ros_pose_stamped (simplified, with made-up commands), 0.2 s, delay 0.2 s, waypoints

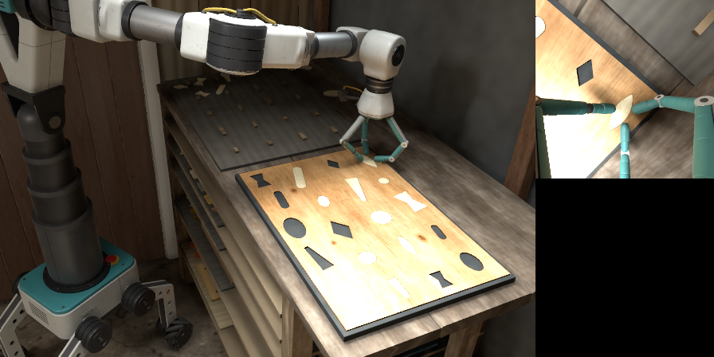R 402 -724 -2, -4 1 -100, 93 -36 -4, 30, tips 0 -23 166, 18 10 166, -18 11 166. Base. Camera -651 -1197 716, 67 49 -56, 59 -81 0
pose: {position: {x: 0.4016, y: -0.7244, z: -0.0015}, orientation: {x: -0.826, y: -0.563, z: 0.012, w: 0.015}}
gripper: {position: 0.0303}
thumb: {thumb_x: 0.0000, thumb_y: -0.0229, thumb_z: 0.1663}
index: {index_x: 0.0179, index_y: 0.0103, index_z: 0.1661}
middle: {middle_x: -0.0180, middle_y: 0.0109, middle_z: 0.1662}
base: {forward: 0.0000, left: 0.0000, turn_left: 0.000}

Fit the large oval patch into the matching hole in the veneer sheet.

pose: {position: {x: 0.4017, y: -0.7245, z: -0.0015}, orientation: {x: -0.822, y: -0.569, z: 0.012, w: 0.015}}
gripper: {position: 0.0319}
thumb: {thumb_x: 0.0000, thumb_y: -0.0222, thumb_z: 0.1666}
index: {index_x: 0.0188, index_y: 0.0107, index_z: 0.1666}
middle: {middle_x: -0.0185, middle_y: 0.0114, middle_z: 0.1666}
base: {forward: 0.0002, left: -0.0009, turn_left: 0.001}
